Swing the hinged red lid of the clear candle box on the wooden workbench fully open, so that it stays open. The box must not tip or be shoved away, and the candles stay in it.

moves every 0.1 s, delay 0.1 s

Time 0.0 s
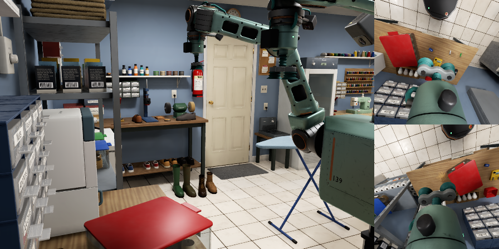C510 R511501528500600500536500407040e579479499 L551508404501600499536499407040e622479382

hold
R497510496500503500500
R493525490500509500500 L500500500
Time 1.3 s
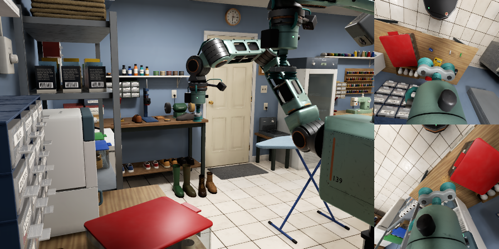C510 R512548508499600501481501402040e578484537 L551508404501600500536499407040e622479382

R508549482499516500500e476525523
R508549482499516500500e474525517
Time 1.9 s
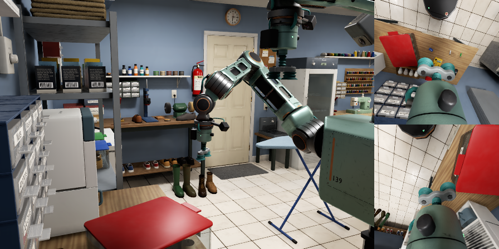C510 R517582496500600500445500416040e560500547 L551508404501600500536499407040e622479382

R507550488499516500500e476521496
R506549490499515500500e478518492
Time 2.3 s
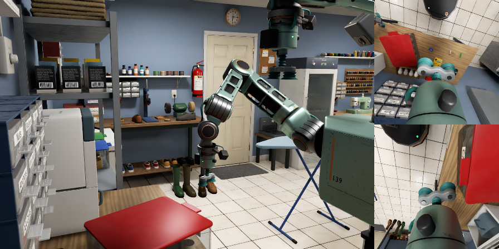C510 R520601491500600500430500429040e552506544 L551508404501600499536499407040e622479382

R501525498500508500500
R501511499
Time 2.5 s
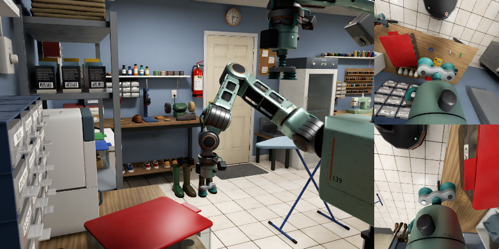C510 R520608491500600501424500435040e549509542 L551508404501600499536499407040e622479382

hold
hold
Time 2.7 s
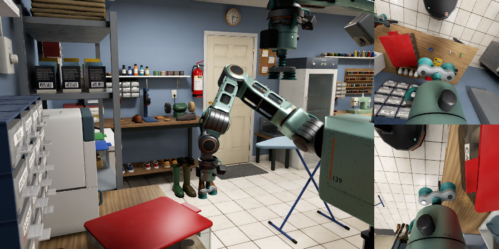C510 R520610491500600500423500436040e547511542 L550508404501600499536499407040e622479382

hold
R500500500
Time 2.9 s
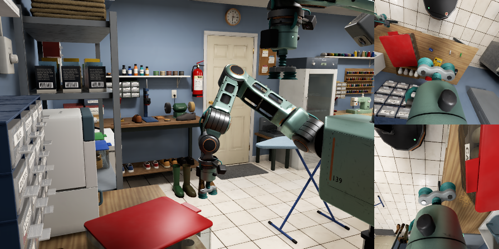C510 R520610491500600500423500436040e547511542 L551508404501600499536499407040e622479382

R499503500
R498516497
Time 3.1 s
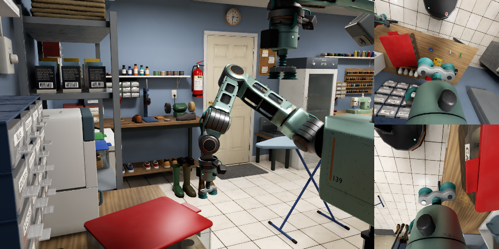C510 R520610491500600500423500436040e547511542 L551508404501600500536499407040e622479382

R496529495
R494533494
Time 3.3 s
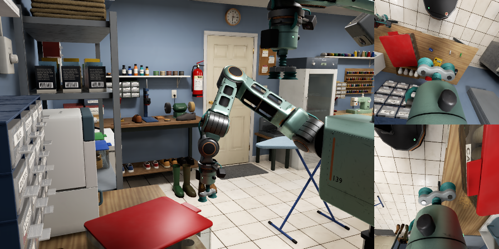C510 R520614490500600500423500436040e546512541 L551508404501600499536499407040e622479382

R493530494
R491521492
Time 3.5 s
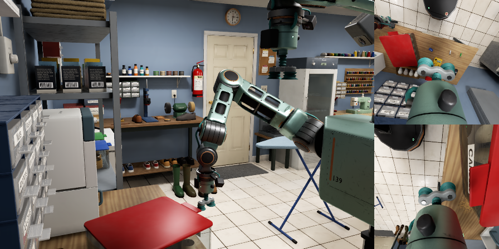C510 R518622489500600500423501436040e542516538 L551508404501600499536499407040e622479382

R489510490499500500500
R487502489
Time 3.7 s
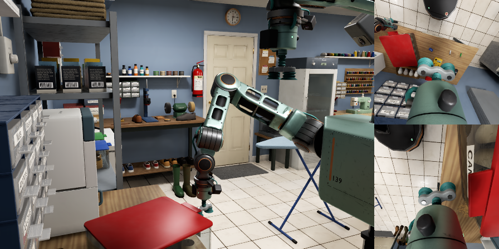C510 R516626487500600500423500436040e539519535 L550508404501600499536499407040e622479382

R488498489
R492494492
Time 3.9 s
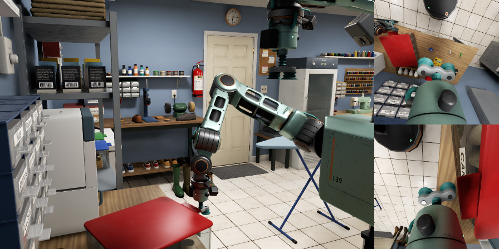C510 R513626484501600500423500436040e538520532 L551508404501600499536499407040e622479382

R496488496
R498479499
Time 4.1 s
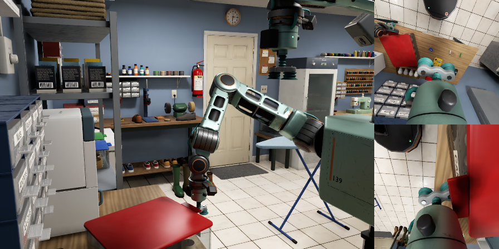C510 R512624483501600500423500436040e537520530 L551508404501600500536499407040e622479382

R499470499499500501500
R497460498499500502500
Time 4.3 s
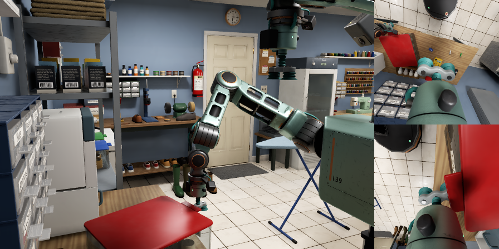C510 R511617483500600499423499436040e540515532 L550508404501600499536499407040e622479382

R494452495498500503500e517479509
R490450492497500504500
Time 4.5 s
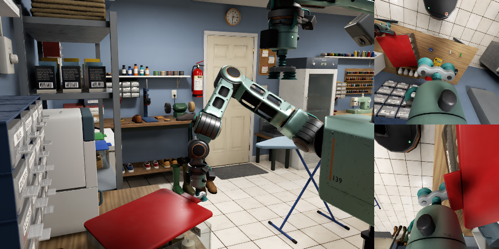C510 R510610482498600498423497436040e542512532 L551508404501600499536499407040e622479382

R487451489496500505500
R483452486494500507500
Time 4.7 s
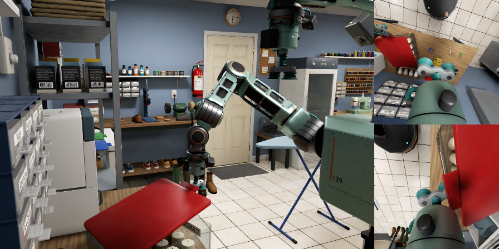C510 R507596480494600494423492436040e548506535 L551508404501600500536499407040e622479382

R480454482493500509500
R476458480491500511500
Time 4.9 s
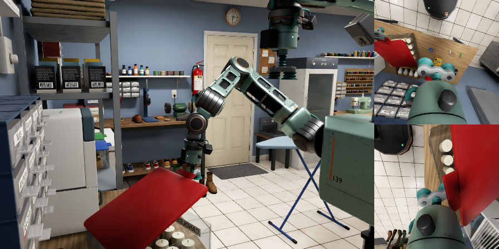C510 R504588477489599490424485437040e550504535 L551508404501600500536499407040e622479382

R473462477490500512500
R469466475489500513500
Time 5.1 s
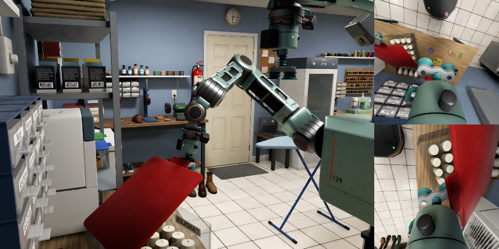C510 R497577471479596482426472439040e553501535 L551508404501600499536499407040e622479382

R467471474489500514500
R466476473489500514500
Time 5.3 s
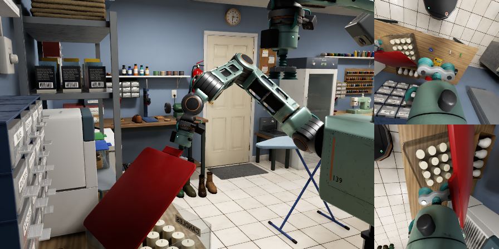C510 R492572467472593476429463441040e553501535 L551508404501600499536499407040e622479382

R466480472488500514500
R467484472488500515500
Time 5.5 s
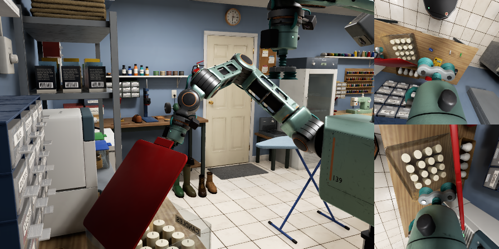C510 R485567461463587469433451444040e552501534 L551508404501600499536499407040e622479382

R469487474488500515500
R470489475488500514500
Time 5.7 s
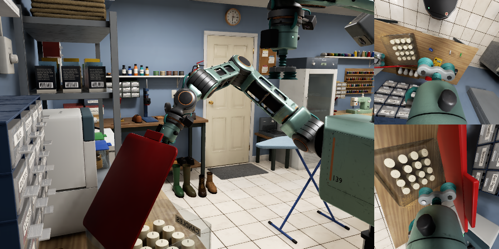C510 R478564455454580461439440449040e550503533 L551508404501600499536499407040e622479382

R469491475488500514500
R469492474488500515500
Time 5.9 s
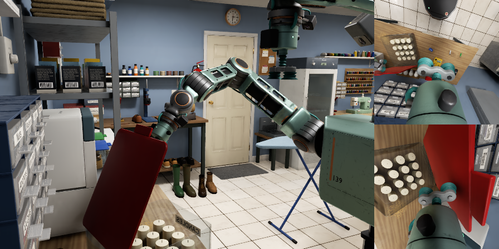C510 R470561448444569453447427456040e546506531 L551508404501600499536499407040e622479382

R469492474488500515500
R467491472488500514500
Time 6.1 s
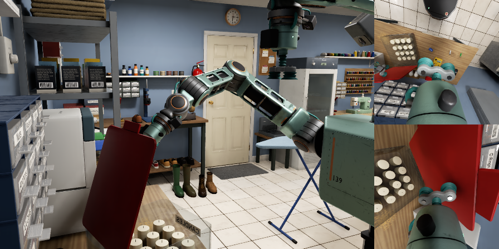C510 R465559444439561449453421461040e545508530 L551508404501600499536499407040e622479382

R465491471488500514500
R465492471489500513500
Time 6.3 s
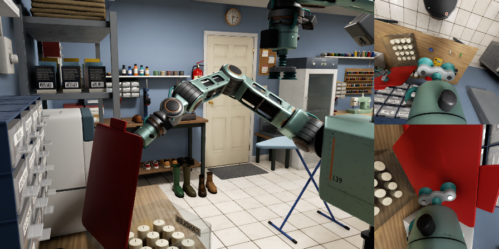C510 R457557438434550444461413468040e541511526 L551508404501600499536499407040e622479382

R467494473490500512500
R471496476492500510500
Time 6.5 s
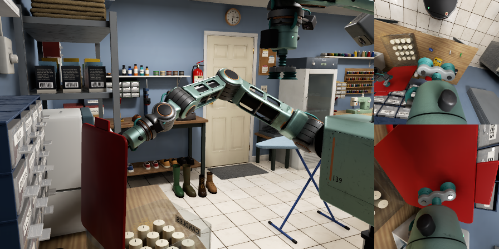C510 R450555432430540441470408475040e538515522 L551508404501600499536499407040e622479382

R476498479494500508500
R481499483494500507500
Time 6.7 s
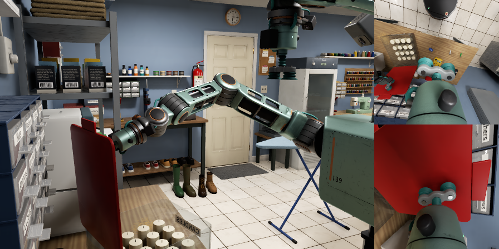C510 R444554427427532439476405480040e535519516 L551508404501600499536499407040e622479382

R484501486495500506500
R487501489496500504500
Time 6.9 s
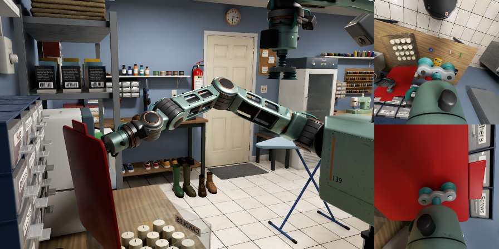C510 R440554423426526438480403484040e533523512 L551508404501600499536499407040e622479382

R489501491497500503500
R494501494
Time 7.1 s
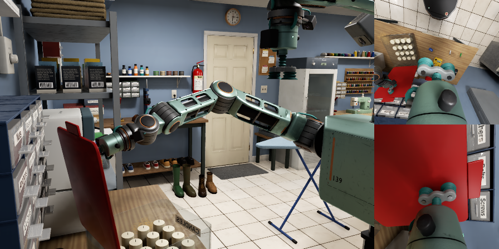C510 R437554421426522437482403486040e531526509 L551508404501600499536499407040e622479382

hold
hold
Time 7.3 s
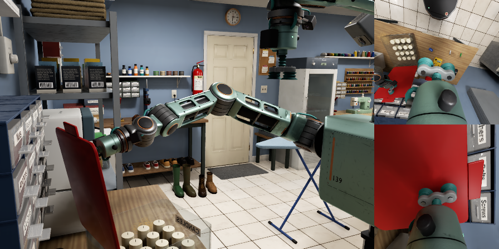C510 R436554420425521437483402487040e531527507 L551508404501600499536499407040e622479382

R510498508
R520496517e506489530
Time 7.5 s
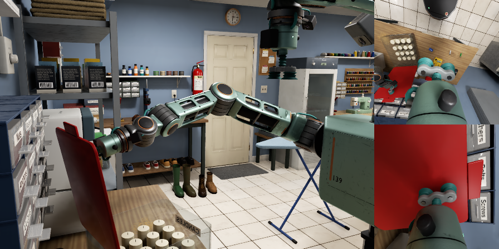C510 R437554420425521437484402487040e531527507 L551508404501600499536499407040e622479382

R529493525e509486540
R535492529
